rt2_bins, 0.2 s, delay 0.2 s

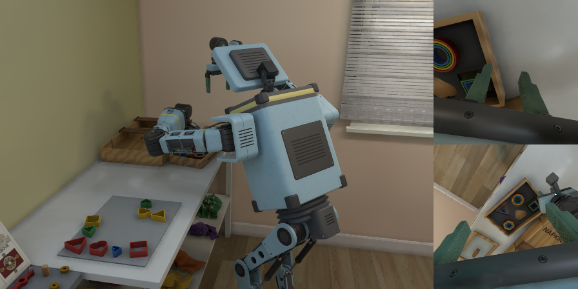R 431 20 411, 0 0 -100, 0 100 0, 110. L 514 172 98, 0 -1 -100, -8 100 -1, 40. Base. Camera -1098 1235 841, 74 -58 -35, -62 -79 1

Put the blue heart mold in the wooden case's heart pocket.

0 128 128 128 128 128 128 0 104 158 126 127 128 134 163 128 128 128
